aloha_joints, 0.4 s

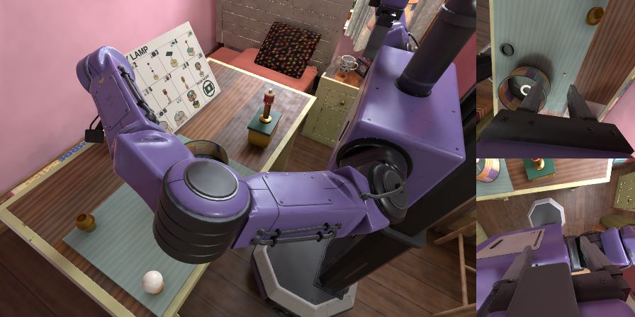R joints 140 51 115 131 108 136 -131, 147 -144 1166, 0 0 -100, 0 -100 0, 94. L joints 122 47 59 85 -36 -104 -24, 560 288 967, 0 0 -100, 100 3 0, 48. Torso joints 671. Base. Camera 175 546 1436, 26 -58 -77, -89 -46 5
[2.133, 0.822, 1.030, 1.491, -0.621, -1.809, -0.420, 0.51, 2.447, 0.887, 2.000, 2.286, 1.892, 2.375, -2.289, 1.00, 0.671, 0.000, 0.000, 0.000]

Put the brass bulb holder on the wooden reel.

[1.938, 0.810, 1.055, 1.074, -0.681, -1.789, -0.796, 0.51, 2.446, 0.887, 1.999, 2.287, 1.892, 2.375, -2.289, 1.00, 0.671, 0.000, 0.000, 0.000]
